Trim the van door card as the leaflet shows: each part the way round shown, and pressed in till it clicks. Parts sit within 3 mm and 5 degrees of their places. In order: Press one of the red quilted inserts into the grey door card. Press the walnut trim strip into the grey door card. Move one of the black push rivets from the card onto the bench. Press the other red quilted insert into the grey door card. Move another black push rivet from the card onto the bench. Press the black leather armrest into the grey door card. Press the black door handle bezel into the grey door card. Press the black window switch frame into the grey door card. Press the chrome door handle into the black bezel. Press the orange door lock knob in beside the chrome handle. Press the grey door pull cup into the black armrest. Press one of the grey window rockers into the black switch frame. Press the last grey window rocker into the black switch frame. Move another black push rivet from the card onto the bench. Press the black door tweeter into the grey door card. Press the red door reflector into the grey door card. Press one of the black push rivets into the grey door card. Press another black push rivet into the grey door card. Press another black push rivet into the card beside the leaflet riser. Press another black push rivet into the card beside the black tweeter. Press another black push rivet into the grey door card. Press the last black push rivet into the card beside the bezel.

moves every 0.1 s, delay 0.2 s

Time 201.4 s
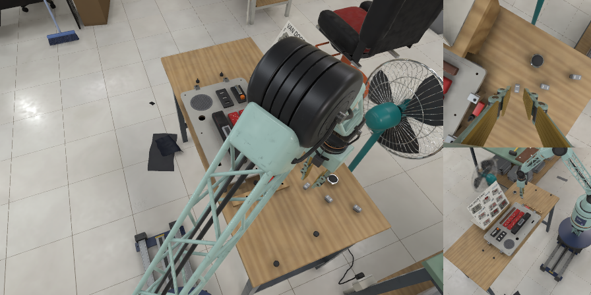C556 R595743373499600500569501428037e536573316

hold
R500504501
R501513501
R501521501
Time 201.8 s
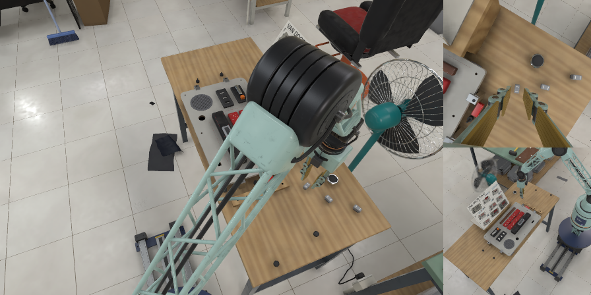C556 R594743373500600500569500428037e536573316

R500522500
R499518500500501499500
R500512500
R500506500
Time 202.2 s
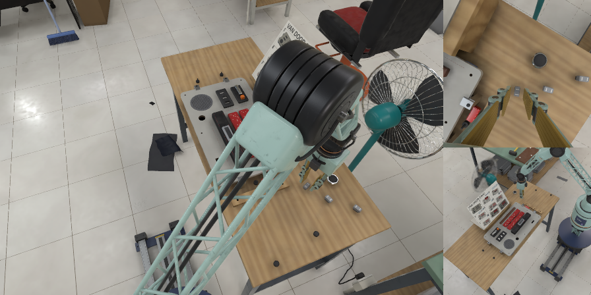C556 R595751373500600500569500428037e540578320

R500503500
hold
hold
R500500500
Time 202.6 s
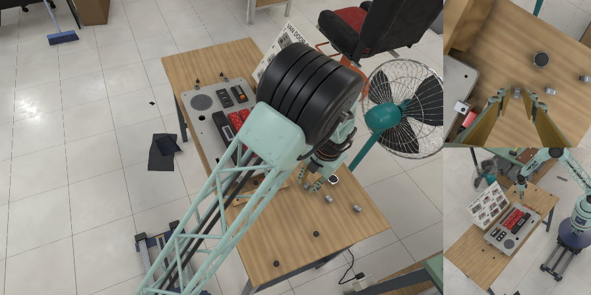C556 R594754374500600500568500427037e540579321

R500500500500500500470
hold
hold
hold
hold
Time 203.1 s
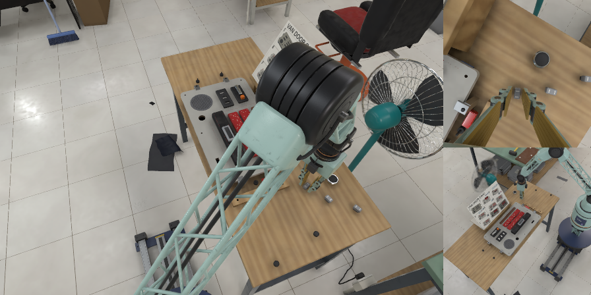C556 R594754373500600500568500427017e540579321

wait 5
R500486501
R498472503
R491460512
R484461523499501501500
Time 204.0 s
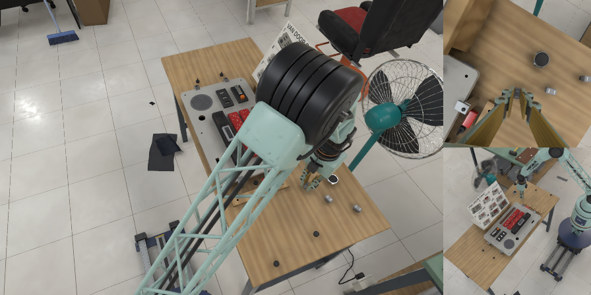C556 R594750374501600500568500427016e538575319

R476467533499502501500
R472476540500503501500
R469485544500503501500
R468491545500503501500
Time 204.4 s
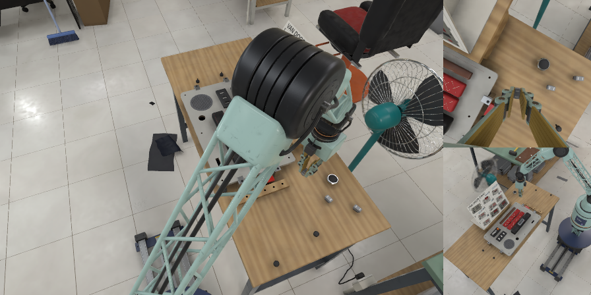C556 R586735385501600500567499425016e527570320

R467496547501504501500
R466498547502504501500
R467500546502504501500
R467501546502504501500
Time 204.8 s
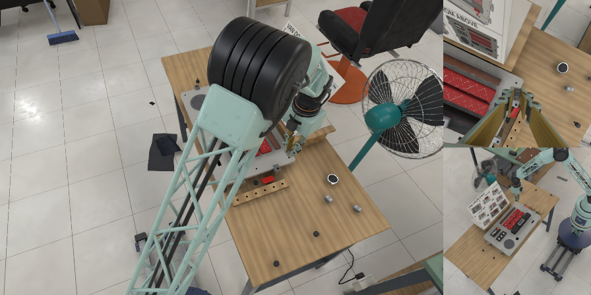C556 R572730404501600498562498422016e519573330

R467501547502504501500
R467501546501505500500
R468501546502505500500
R467502545502504501500
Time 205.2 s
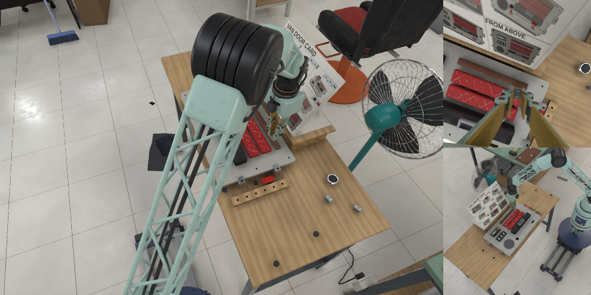C556 R556730427501600498556498417016e511579342

R467501546502504501500
R467501546501505501500
R468501546502505500500
R468502546502504500500
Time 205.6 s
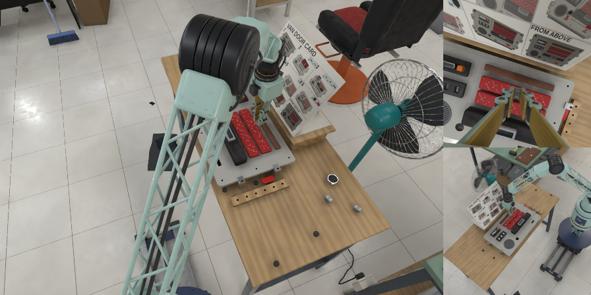C556 R543730444501600498551498414016e504586353

R468501546502504501500
R468502546502504501500
R467501546502504500500
R467501546502504500500
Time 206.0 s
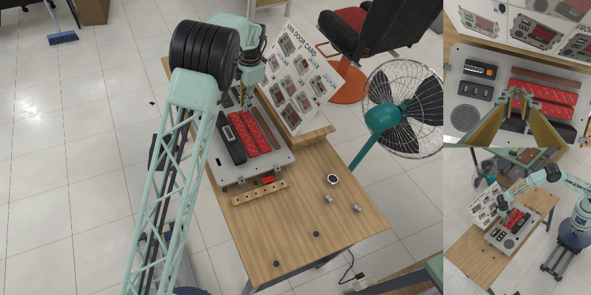C556 R529731464501600498545498411016e497596365

R468502547502503500500
R469503545502503500500
R472507540
R477512533502502501500
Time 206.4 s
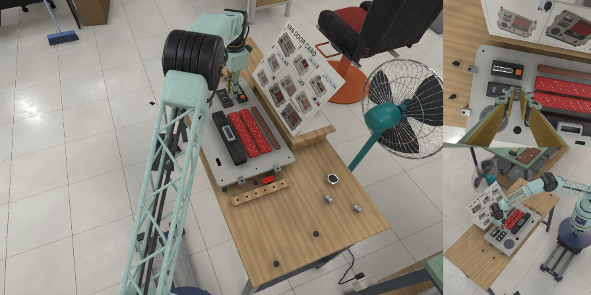C556 R515731484501600498540498408016e489611378

R487516520
R495517508
R501511501
hold
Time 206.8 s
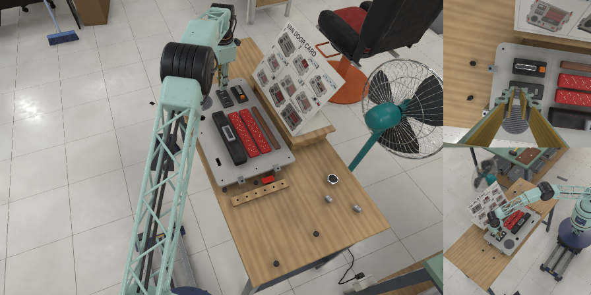C556 R506736496501600498537498407016e486621385

R501499500
R500500500
hold
R501502500
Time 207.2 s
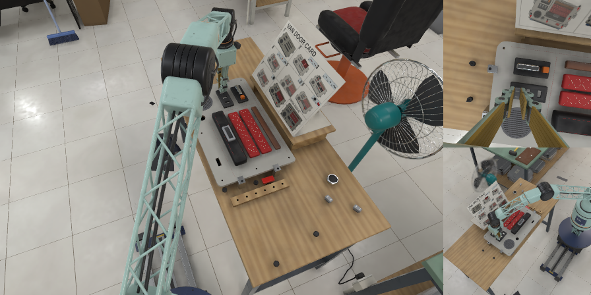C556 R506738496500600500537500407016e486620384

R501502500
R501504500
R500505500
R500506500
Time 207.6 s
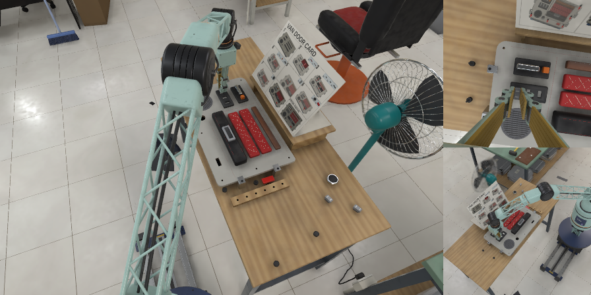C556 R507738496500600500537500407016e487621384

R500506500500500499500
R501507500
R501505500
R501504500
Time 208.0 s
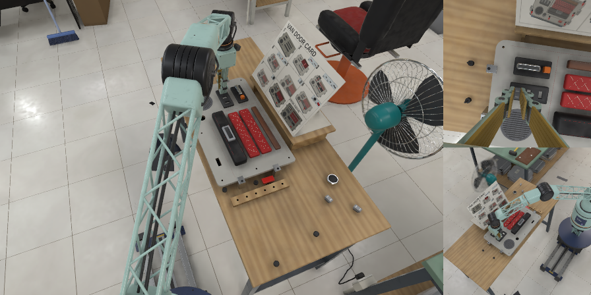C556 R506741496501600500538500407016e486622385

hold
hold
R500500500500500500500
hold
hold
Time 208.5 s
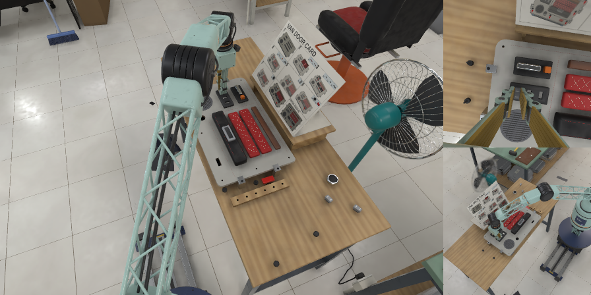C556 R506741496500600500538500407016e487621385

hold
R500500500500500500514
R500500500500500500513
hold
hold
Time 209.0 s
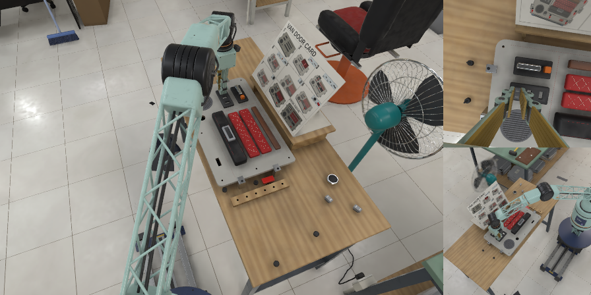C556 R506741496500600500538500407016e487621384

hold
hold
R501496500
R503486499
R508478491500500500521
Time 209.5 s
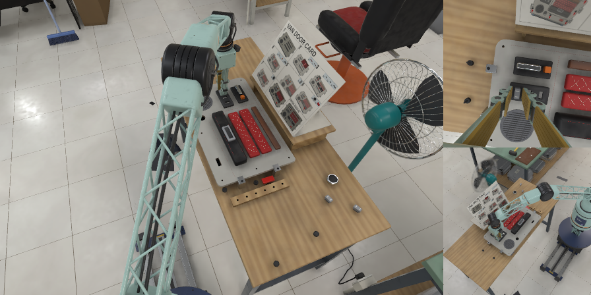C556 R506741496500600500538500407029e487621384

R519478476
R528484464500499500500
R532491459500498500500
R533496457499498500500
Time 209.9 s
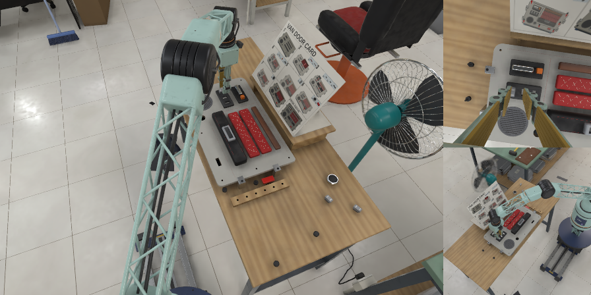C556 R514732487501600501538501408050e490609377

R534499457498498500500
R534499457498498500500
R533500457498498500500
R533500457498497500500
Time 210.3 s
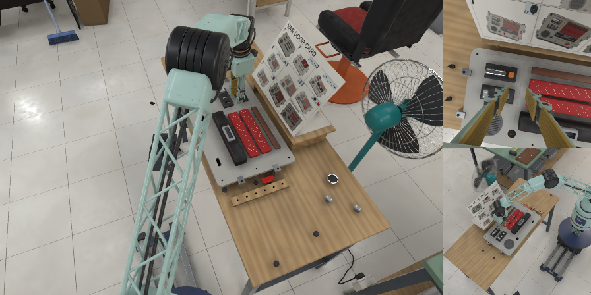C556 R527731470500600501541501409050e498596365

R534499457498497500500
R534499457498498499500
R533499457498498499500
R533500457498497500500
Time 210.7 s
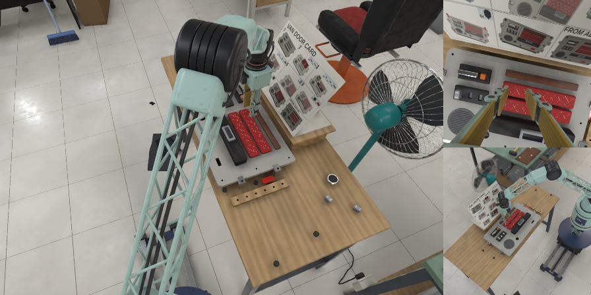C556 R542731452500600501545501410050e506587354

R534500457498497500500
R534500457498497499500
R534499457499498499500
R533499457499498500500
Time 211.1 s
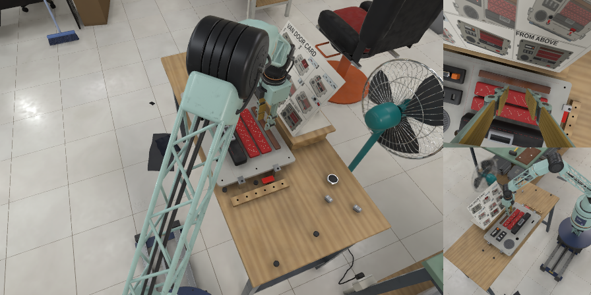C556 R556731433500600501548501412050e513580343

R534499457498497500500
R534500457498497499500
R533500457498498499500
R533499457498498499500
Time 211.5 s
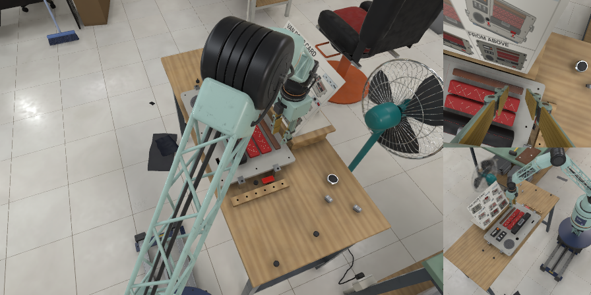C556 R571731414499600501552501415050e521575332

R534500458498497499500
R534499457498497499500
R533499457499498499500
R533500457499498499500
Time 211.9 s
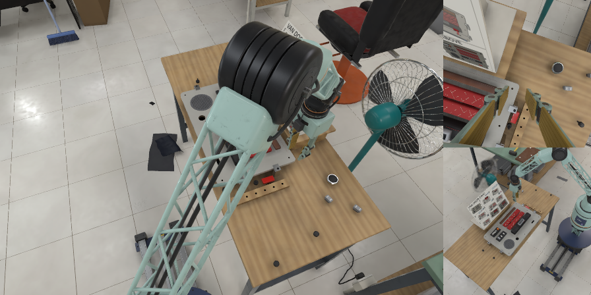C556 R586731395500600501555501417050e528572322

R533501457498498499500
R534502458498498499500
R534505457498498499500
R530510461
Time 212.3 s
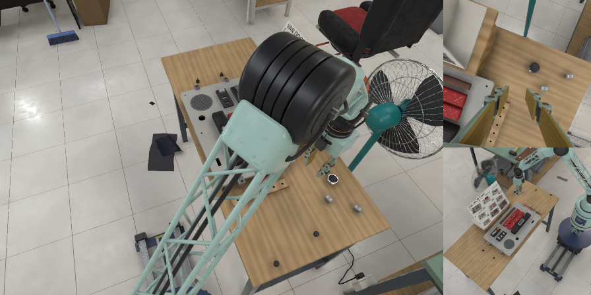C556 R601731376500600501558501419050e536571312

R524519469499499499500
R517524479
R508523490
R502515498
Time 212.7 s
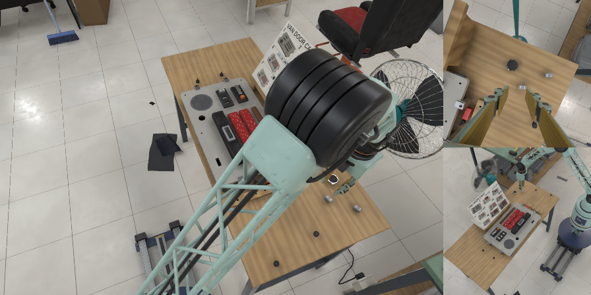C556 R613737361499600501560501420050e545574307

R500507500
R500502500499500499500
hold
hold
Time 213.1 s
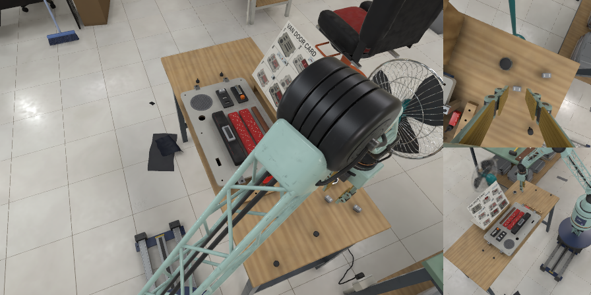C556 R614743359500600500560500420050e547575308

R500511501
R500521501
R501524500
R500517499
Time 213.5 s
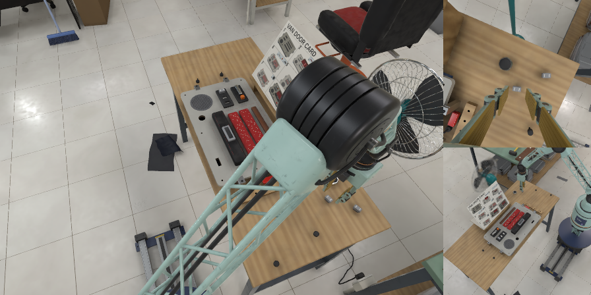C556 R614746359500600500560500420050e549578310

R500512500
R500508500
R500504500
hold
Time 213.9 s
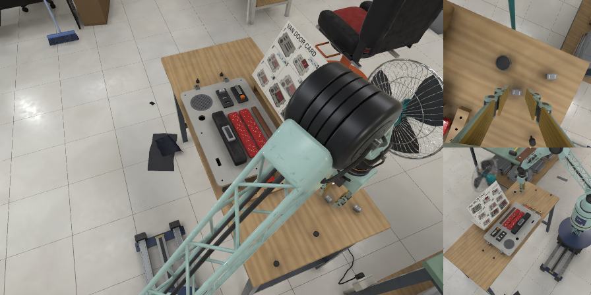C556 R614753359500600500560500420050e551581312

hold
R500500500500501500467
hold
hold
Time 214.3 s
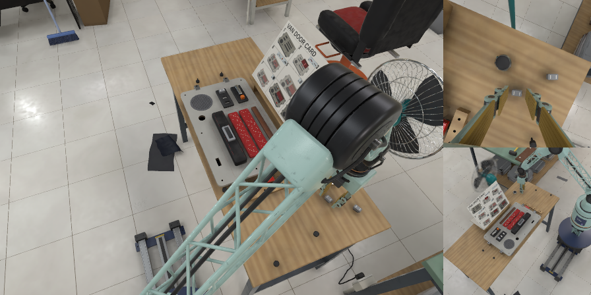C556 R614754359500600500559500420050e551581312

hold
hold
hold
hold
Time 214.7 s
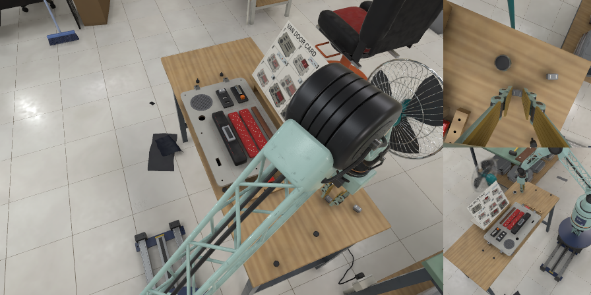C556 R614754359500600500559500419029e551581312

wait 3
R500487501
R498473503500499500500
R492462510500498500500
R485462519499497501500
R476466528499494501500
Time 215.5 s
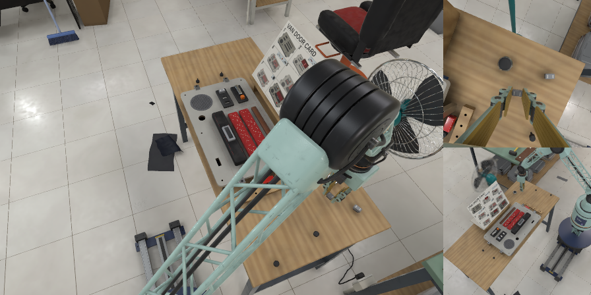C556 R613744361501600501560500420029e546576309

R471476535499491501500
R468484540500490501500
R467490542500489501500
R467495541501488501500
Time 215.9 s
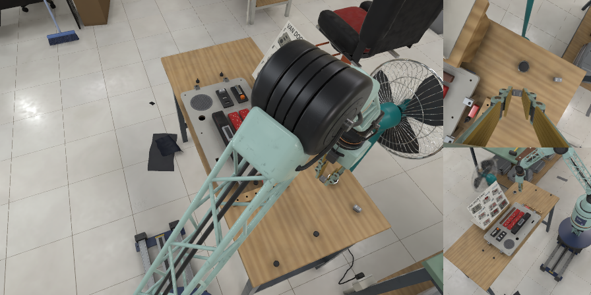C556 R601732375501600499569498428029e535571314

R466498542501488501500
R466499542501488502500
R466500542501487502500
R467501541502487501500
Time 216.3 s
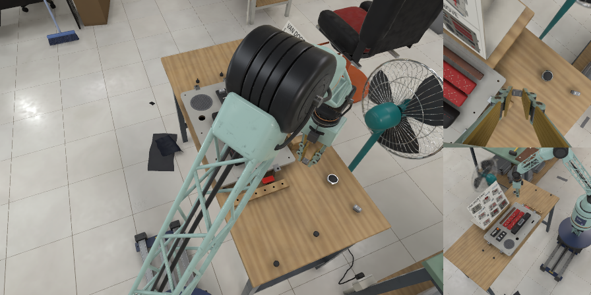C556 R586730394501600498581498442029e527572323

R466501542502486501500
R467501542502486501500
R467501542501486501500
R467501541501486501500
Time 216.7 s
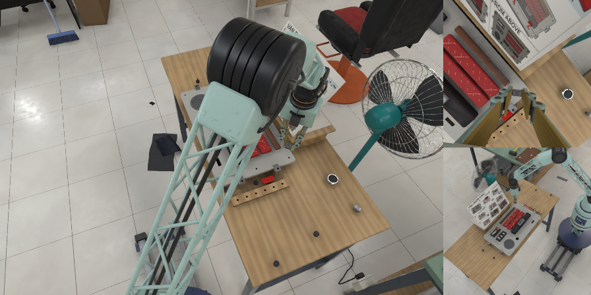C556 R571730412501600499592499460029e519575333

R466500542501486501500
R466500542502486501500
R467501542502486501500
R467501541502486501500
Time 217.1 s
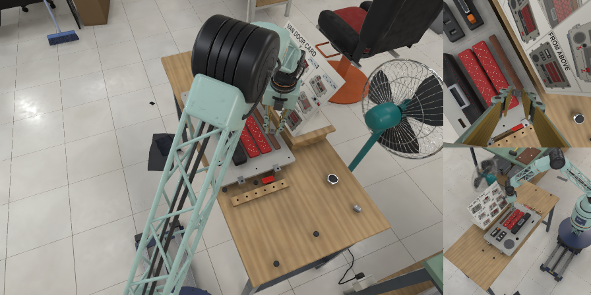C556 R556730430501600498598499480029e512580343

R467501541501486501500
R467501541501486501500
R467501542501486501500
R466501542502487501500
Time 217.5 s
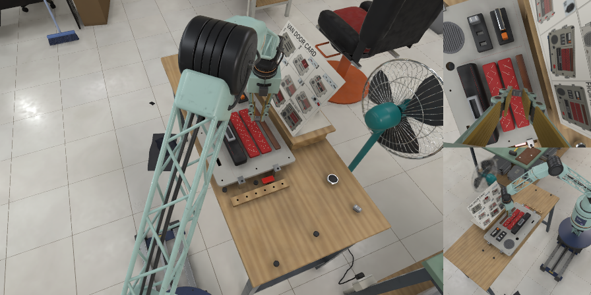C556 R540730450500600498600500505029e504587354

R466501542502488500500
R467501542502488500500
R467501542502489501500
R467502542502490501500
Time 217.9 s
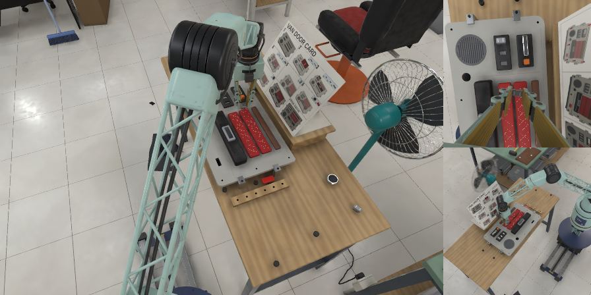C556 R527730466501600498598500521029e497596365

R468503540502490501500
R472507535502492500500
R478512528502495500500
R487516516502497501500
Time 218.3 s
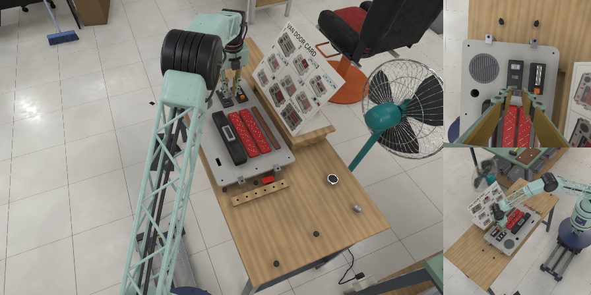C556 R513731483501600499594500535029e489607375

R497516505
R501509500
R501502500
hold
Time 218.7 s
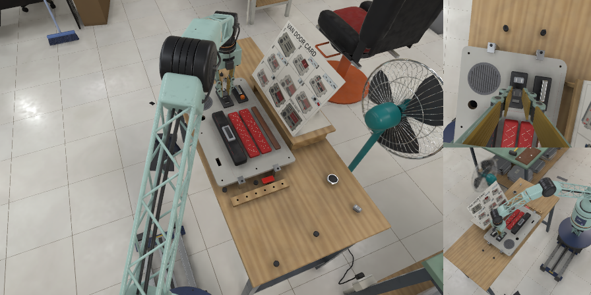C556 R509737487500600500593500538029e488612379

hold
hold
R501501500
R501503499499501500500
R501504499
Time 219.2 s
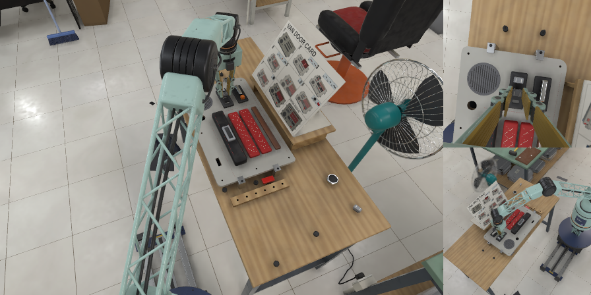C556 R510737487500600500593500537029e488612379

R500505500
R500505500
R500506500
R500506500
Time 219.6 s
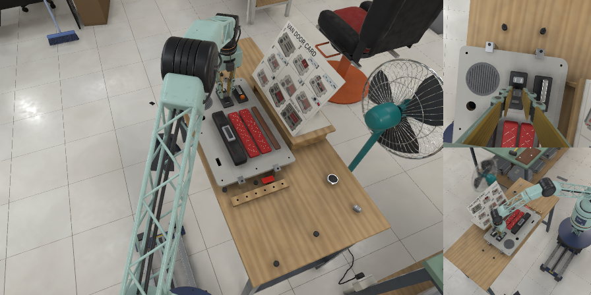C556 R510739487500600499593501537029e489613379

R500506500
hold
R501504500500500500500
hold
